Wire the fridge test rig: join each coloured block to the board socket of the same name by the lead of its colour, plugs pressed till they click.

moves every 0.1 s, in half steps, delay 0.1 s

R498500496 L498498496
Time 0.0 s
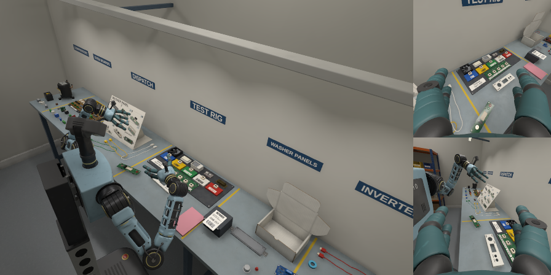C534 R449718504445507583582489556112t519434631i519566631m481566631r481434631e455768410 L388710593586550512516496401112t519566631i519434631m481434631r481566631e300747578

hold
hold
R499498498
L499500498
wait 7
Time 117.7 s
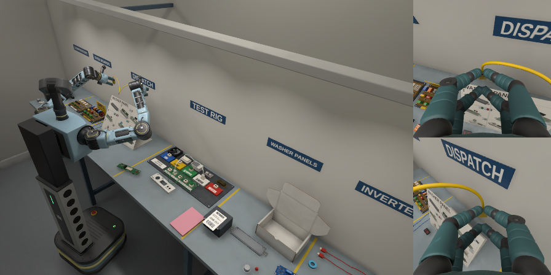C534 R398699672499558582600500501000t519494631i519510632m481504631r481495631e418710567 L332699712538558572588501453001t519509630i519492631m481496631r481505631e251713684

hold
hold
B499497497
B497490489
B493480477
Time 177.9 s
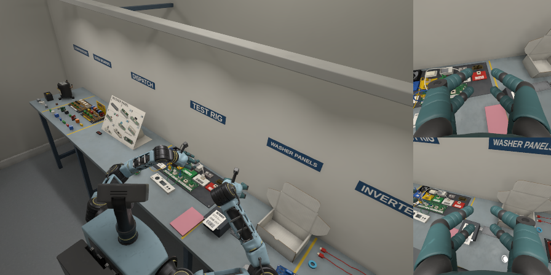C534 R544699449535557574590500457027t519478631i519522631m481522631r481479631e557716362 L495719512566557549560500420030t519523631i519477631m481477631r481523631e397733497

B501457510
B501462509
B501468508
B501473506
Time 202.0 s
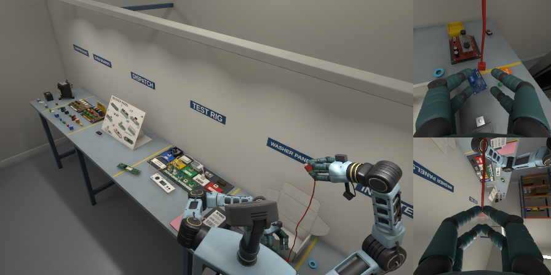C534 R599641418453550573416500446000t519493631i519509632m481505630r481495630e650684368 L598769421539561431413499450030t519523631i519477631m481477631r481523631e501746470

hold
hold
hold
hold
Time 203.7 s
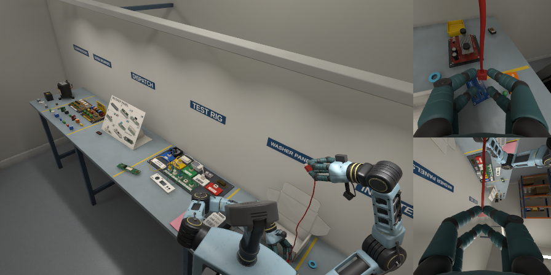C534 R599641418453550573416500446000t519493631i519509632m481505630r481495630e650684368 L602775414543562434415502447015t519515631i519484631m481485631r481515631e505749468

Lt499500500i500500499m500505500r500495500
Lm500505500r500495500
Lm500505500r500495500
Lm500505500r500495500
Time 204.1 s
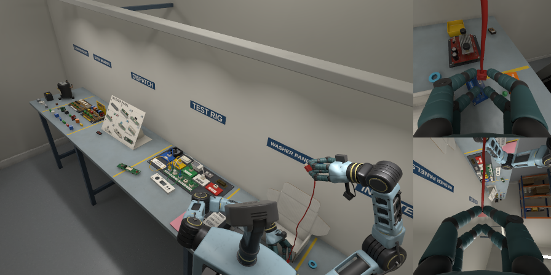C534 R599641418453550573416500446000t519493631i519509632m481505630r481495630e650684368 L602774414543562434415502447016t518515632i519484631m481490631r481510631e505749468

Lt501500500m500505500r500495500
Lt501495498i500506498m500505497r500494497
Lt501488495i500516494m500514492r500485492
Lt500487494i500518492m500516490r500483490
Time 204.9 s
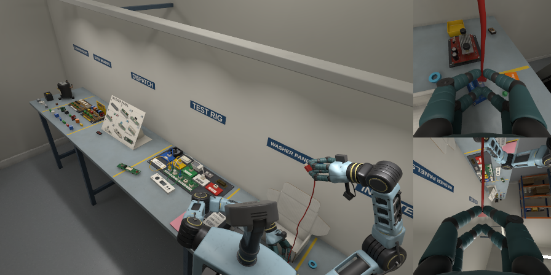C534 R599641418453550573416500446000t519493631i519509632m481505630r481495630e650684368 L602774414543562434415502447001t519509629i519491629m481494630r481505630e505749468

hold
Lr500483491
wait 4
R500504504496508506500 L494490505500494500500
R503508510492518515500 L490482516499488498500
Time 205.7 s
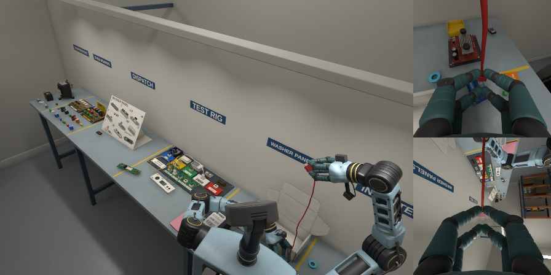C534 R599641418453550573416500446000t519493631i519509632m481505630r481495630e650684368 L602774414543562434415502447001t519509629i519491629m481494630r481505630e505749468

R507514519484532526500 L483468528499478498500
R508518525478542533500 L476458538499472498500
R512522530475548539500 L473450544499468498500
R513524531475552544500 L472446547499466498500e438464515
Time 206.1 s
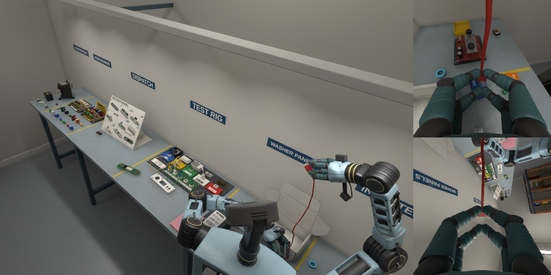C534 R600643421458550575410488458000t519493631i519509632m481505630r481495630e651685368 L601771418549561438420502440001t519509629i519491629m481494630r481505630e500747470

R516526532475554545500 L473446549499464498500
R518528531476554547500 L473446549499464498500
R519528531478554546500 L473446549499464498500
R519528529481552547500 L472446547499464498500
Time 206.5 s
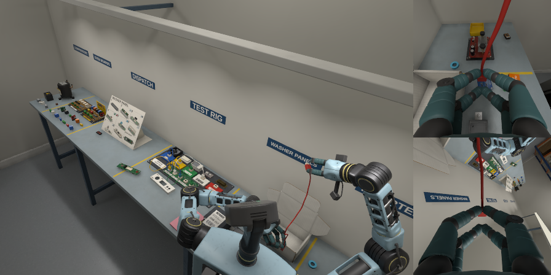C534 R603647426467552579408462486000t519493631i519509632m481505630r481495630e652686366 L597763426560561448433503426001t519509629i519491629m481494630r481505630e490742472

R520530528482554549500 L472446547500464500500
R520530528483554548500 L475446548500464500500
R522532527484554550500 L475446548499464498500
R524532526486552549500e509508487 L475446548499464498500
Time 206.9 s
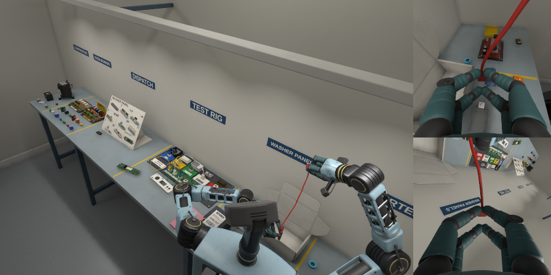C534 R606651431476553582421441516000t519493631i519509632m481505630r481495630e653687365 L593755434569560460448503415001t519509629i519491629m481494630r481505630e482736472

R524534526487552551500 L473446549499464498500
R524534526489552550500 L474446546499464498500
R525536523490554552500 L475446548499464498500
R525536523492554551500 L474446546499464498500
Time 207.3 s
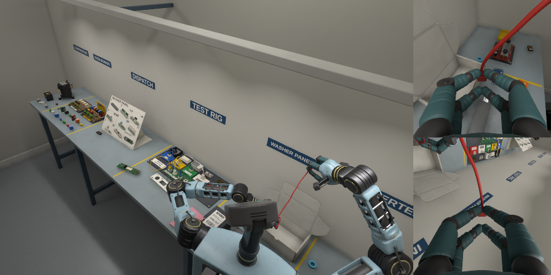C534 R610656435485554583447425539000t519493631i519509632m481505630r481495630e655689363 L589747442576559474465503406001t519509629i519491629m481494630r481505630e475732471

R525536523492554553500 L475444548499464498500
R527538523494552552500 L474446546500464500500
R526540521495552554500 L475446548500464500500
R527540518497552553500 L475446548499464498500
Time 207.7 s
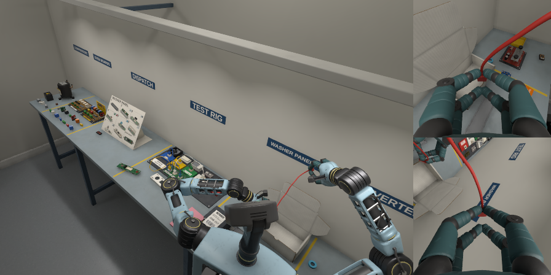C534 R614662439494554584482417553000t519493631i519509632m481505630r481495630e656690363 L586738450580559488484502401001t519509629i519491629m481494630r481505630e470727470

R527540518497552553500 L475444548499464498500
R527540518499552552500 L475446548499462498500
R526542516500552554500 L475444545499462498500
R528544515501552553500e510516488 L476446547500462500500
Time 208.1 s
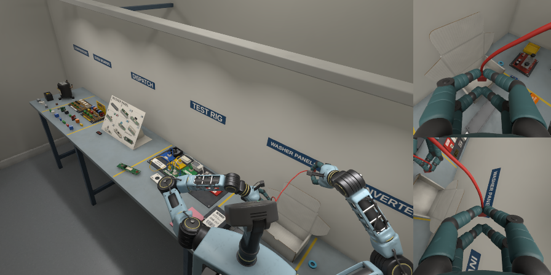C534 R619668443502555583520418554000t519493631i519509632m481505630r481495630e657693362 L582730457581558503502502400001t519509629i519491629m481494630r481505630e467724469

R527544514504552554500 L476446547500464500500
R527546514504552554500 L476446547500464500500e496472500
R526546512506552553500 L475446548499464498500
R525548510507552555500 L475446548501462497500
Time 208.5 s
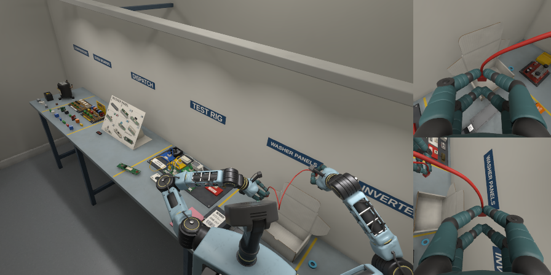C534 R623675445509556583555428542000t519493631i519509632m481505630r481495630e659696360 L579722465579558518522501402001t519509629i519491629m481494630r481505630e466720469

R525550510507552555500 L476446547501464497500
R524550508507550555500 L476444547502464499500
R525550506508550554500 L476444547500464500500
R525550506511550555500 L476444547500462500500
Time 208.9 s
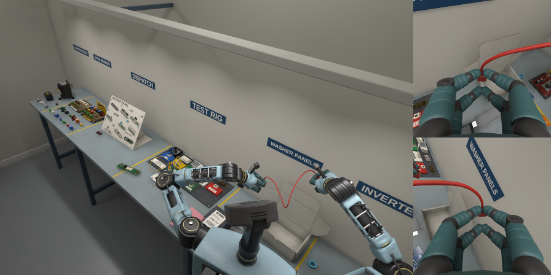C534 R627683447515556581582447521000t519493631i519509632m481505630r481495630e660699359 L575714473575558533540501408001t519509629i519491629m481494630r481505630e466716469

R522552505511550555500 L476444547499462498500
R521552503511550555500 L475446545499462498500t500489495i500516492m500520489r500480489
R521550501510548553500 L477448545499464498500t500490496i500514493m500519490r500481490
R518546500510544548500 L478452542502468499500
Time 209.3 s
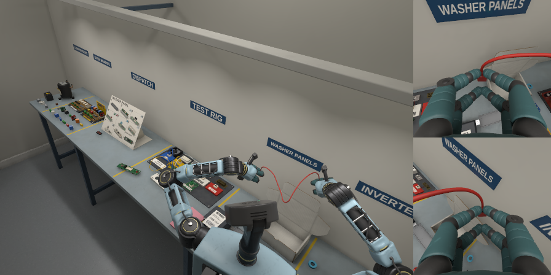C534 R631691449520557580596472495000t519493631i519509632m481505630r481495630e662703358 L571706481567558546557500418001t519509629i519491629m481494630r481505630e469712470

R513538500510536539500 L483460533502474499500t500488494i500518490m500522487r500478487
R508530498508526530500 L487470524502480499500t500490496i500515493m500519490r500481490
R505518497505516520500 L491480513t500491496i500513494m500517491r500483491
R501508497503508510500 L495490507500492500500
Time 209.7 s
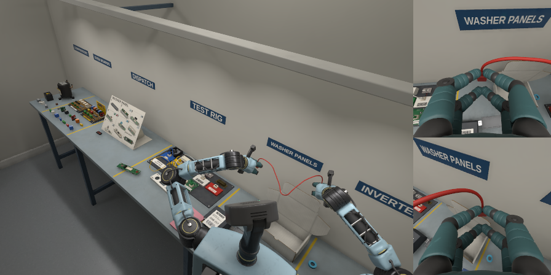C534 R634697449523557578597495474000t519493631i519509632m481505630r481495630e663706357 L569700488560557556568500427001t519508630i519491629m481495630r481505630e472709470

L496494502
hold
hold
hold
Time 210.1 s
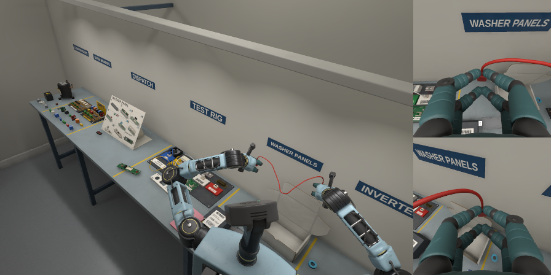C534 R634698449524558578596500471000t519493631i519509632m481505630r481495630e663707356 L568698489558557558571500429001t519508630i519491629m481495630r481505631e473708470

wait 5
B498503500
B492511498
L496498497 B484522496
B476533494
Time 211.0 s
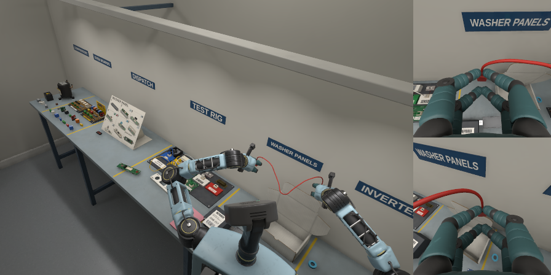C534 R633699448524558578596501471000t519493631i519509632m481505630r481495630e661707356 L567699488558558558571500429001t519508630i519491629m481495630r481505631e472708470

B469542494
B464549493
B462552492
B463551491
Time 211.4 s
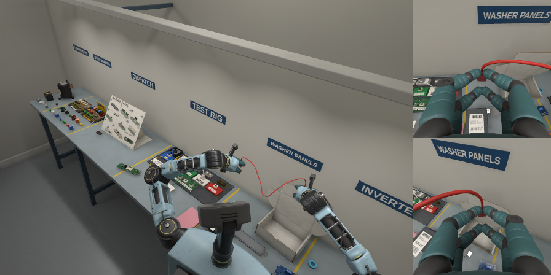C534 R610698444525558578595500469000t519493631i519509632m481505630r481495630e641707352 L545698485559557557569500428001t519508630i519491629m481495630r481505631e453708470

R504502500 B465547492
B470542493
B476533495
B484523496
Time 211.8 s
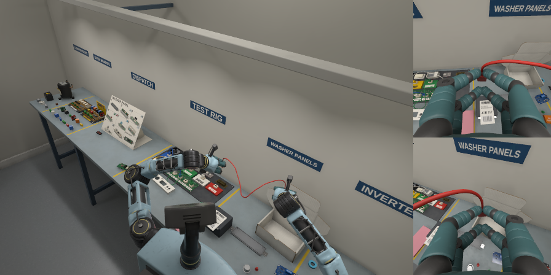C534 R589698441527558577594500467000t519493631i519509632m481505630r481495630e616707347 L524698483560557555568500426001t519508630i519491629m481495630r481505631e432708470

B492511498
B498506499
B500508499
B501517497
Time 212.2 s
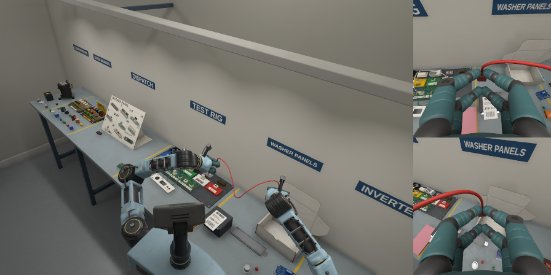C534 R584699440528558577594500466000t519493631i519509632m481505630r481495630e608707346 L520698483561557555567500426001t519508630i519491629m481495630r481505631e425708470

B501527495
B500536493
B500543492
B501549491
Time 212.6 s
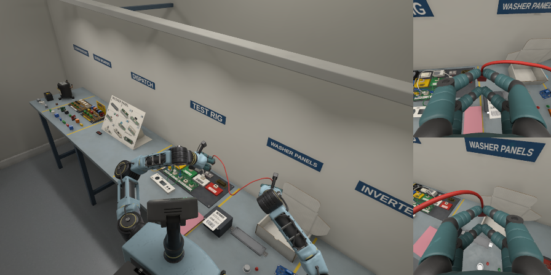C534 R576698445529558577594500465000t519493631i519509632m481505630r481495630e600707351 L512698490561557554566500425001t519508630i519491629m481495630r481505631e418708476

B501554489
B501559488
B501563488
B502566488
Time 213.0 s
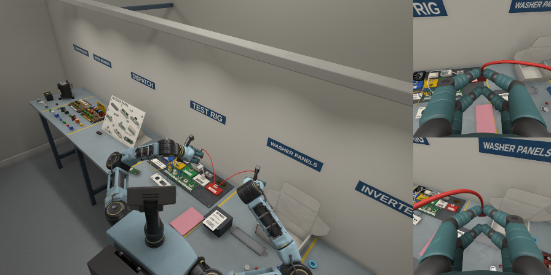C534 R560699455531558576592500462000t519493631i519509632m481505630r481495630e582707359 L498698501563558552564500423001t519508630i519491629m481495630r481505631e404708491

B502568487
B501569487
B501569487
B501568487
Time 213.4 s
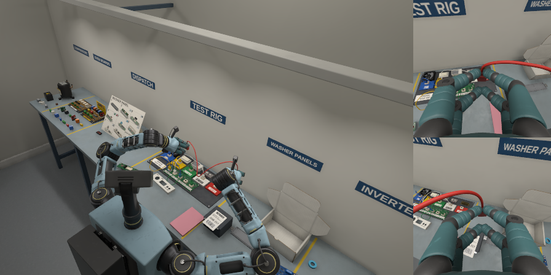C534 R540699469534558574591500459000t519493631i519509632m481505630r481495630e559707372 L480698518565557550561500421001t519508630i519491629m481495630r481505631e386708510

B502566487
B501562488
B501558489
B501553490
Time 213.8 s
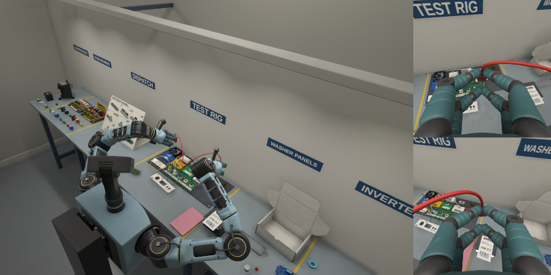C534 R522698483537558573589500455000t519493631i519509632m481505630r481495630e537707385 L463698533567557547558500418001t519508630i519491629m481495630r481505631e369708529

B501547491
B501539493
B500532494
B500524495
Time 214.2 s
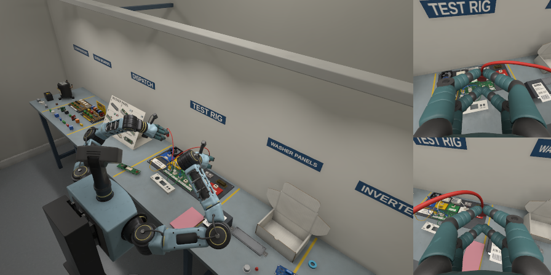C534 R510698493538558572588500453000t519493631i519509632m481505630r481495630e522707395 L452698545568557546556500417001t519508630i519491629m481495630r481505631e358708543

B500516497
B501508499
hold
hold
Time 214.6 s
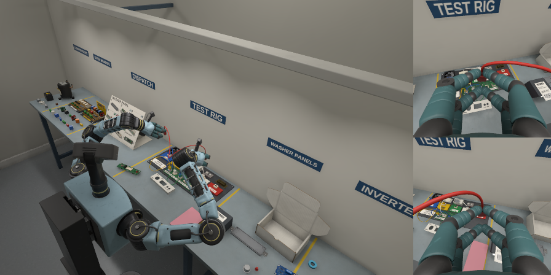C534 R506698496539558572588500452000t519493631i519509632m481505630r481495630e516707399 L449698548568557545555500417001t519508630i519491629m481495630r481505631e353708549

hold
hold
hold
hold
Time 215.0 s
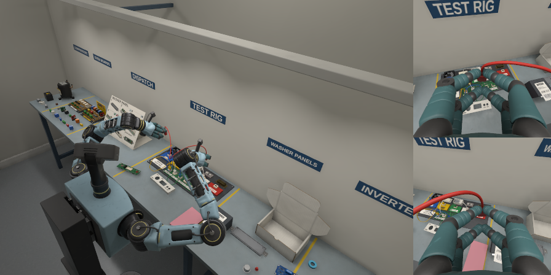C534 R507699495539558572588500452000t519493631i519509632m481505630r481495630e516707399 L450698548568557545555500417001t519508630i519491629m481495630r481505631e353708549

hold
hold
R509518509503490501500 L503516501500498500500
R519540522504480503500 L509536505498496501500
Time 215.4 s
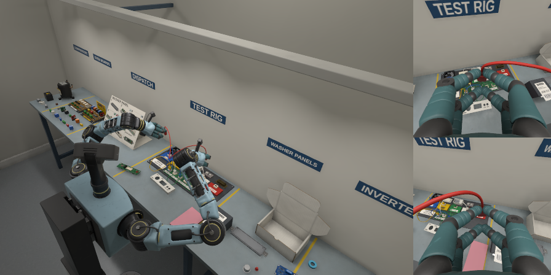C534 R507699495539558572588500453000t519493631i519509632m481505630r481495630e516707399 L450698548568557545555500417001t519508630i519491629m481495630r481505631e353708549

R535570539506470504500 L516564510499494503500
R546594553508464503500 L523584515497492504500
R551612564510466502500 L527600518497490504500
R551622568512472501500 L528606520495490504500
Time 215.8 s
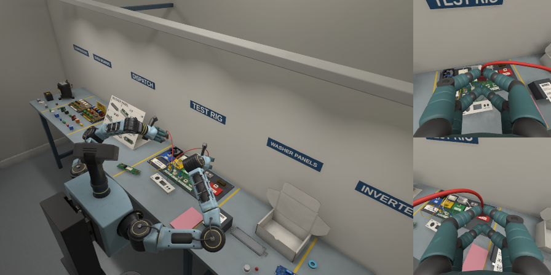C534 R511709502527556578594503466000t519493631i519509632m481505630r481495630e517713395 L452708550566559547558500419001t519508630i519491629m481495630r481505631e353711549

R549626572513482498500 L527608518497490504500e511536504
R544628572513490496500 L525608519497490504500e512534503
R538630573513500494500 L527610518497490504500e515536504
R533632573511508495500e500542522 L527610518497490504500t500489495i500517492m500521489r500479488e517538503
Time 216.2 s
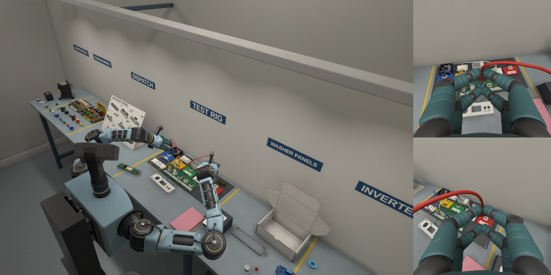C534 R519727513519551584597504476000t519493631i519509632m481505630r481495630e517723395 L457724553562561550562500422001t519508630i519491629m481495630r481505631e355716550

R529632573509518496500e496556555 L528610520495490504500t500490495i500515492m500519489r500481489e520538499
R524632573506526495500 L528610520495490504500t500489495i500517492m500521489r500479488
R518634574503534496500 L528610520497490504500t500486493i500520489m500524485r500475485
R514634573498540496500 L528608520497490504500t500484491i500524486m500527482r500472482
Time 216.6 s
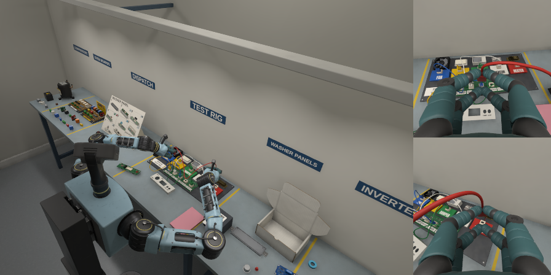C534 R524747524527547584595503468000t519493631i519509632m481505630r481495630e516731401 L461741556558563551567500425001t519508630i519491629m481495630r481505631e357722550

R509634573495544498500e464572609 L528608520497490504500t500482490i500527483m500530479r500469479
R506632571489548501500e453564619 L525608519497490504500t500480488i500530480m500533476r500467475
R502628568485548505500e445550625 L525604519497490504500t500479487i500531479m500534474r500466474
R497618562479546508500 L524596517497490504500
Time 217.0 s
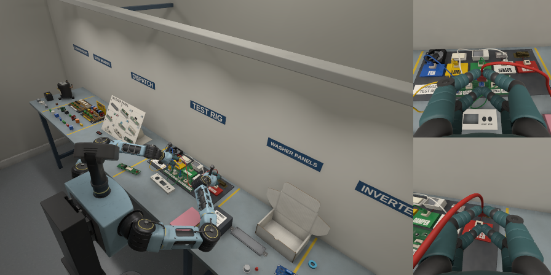C534 R527768536545550574585501448000t519493631i519509632m481505630r481495630e512742416 L466758560554565553571500429001t519508629i519491629m481495630r481505630e362729550

R495598549478538509500 L520578513
R493574535481528507500 L513560509498494501500
R494544519487518506500 L506534504
R495522507493510504500 L502518499500498500500t500483491i500525485m500528481r500472481
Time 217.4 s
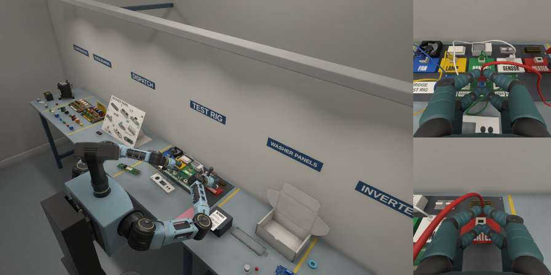C534 R527783543555560559574498433000t519493631i519509632m481505630r481495630e504747433 L469770562550567555573500432001t519508629i519491629m481495630r481505630e366734549

Lt500489495i500517492m500520489r500480489
Lt500491496i500513494m500517491r500483491
hold
hold
hold
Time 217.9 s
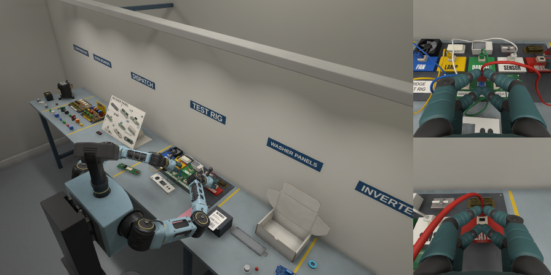C534 R527785544556562556572498430000t519493631i519509632m481505630r481495630e501747437 L469772562550567555574500432001t519508630i519491629m481495631r481505631e366735549

L501498497
R501498497 L501496497
R503498496
Le505490502
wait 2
L499498498
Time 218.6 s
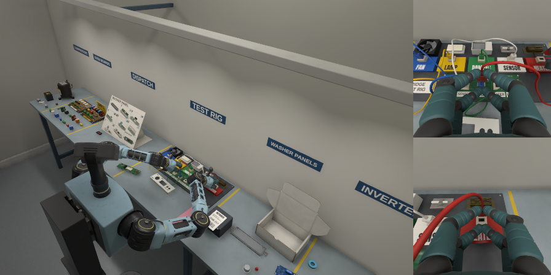C534 R527785544556562556572498430000t519493631i519509632m481505630r481495630e502747436 L469772562550567555574500432001t519508630i519491629m481495631r481505631e367734549

hold
hold
R496502495
R493506495499500498500
R490510494
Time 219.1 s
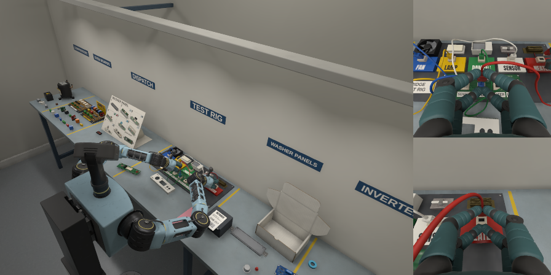C534 R527785544556562556572498430000t519493631i519509632m481505630r481495630e502747436 L469771562550567555574500432001t519508630i519491629m481495631r481505631e367734549

R493512495
R494514496499500498500
R496514497
R498512496
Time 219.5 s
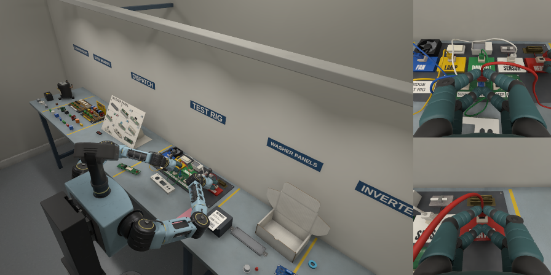C534 R526787543556561555572497430000t519493631i519509632m481505630r481495630e501748436 L469771562550567555574500432001t519508630i519491629m481495631r481505631e367734549

R498512496
R499512498
R499514498
R500514500
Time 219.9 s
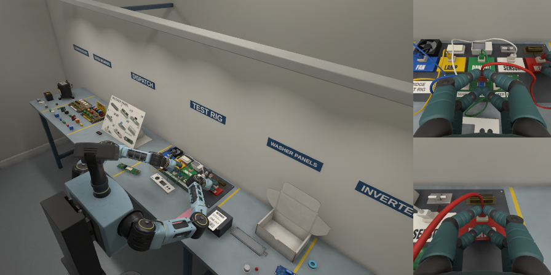C534 R526789543557561555572496430000t519493631i519509632m481505630r481495630e501749436 L469771562550567555574500432001t519508630i519491629m481495631r481505631e367734549

R502516499
R502520499
R503524501
R503522501
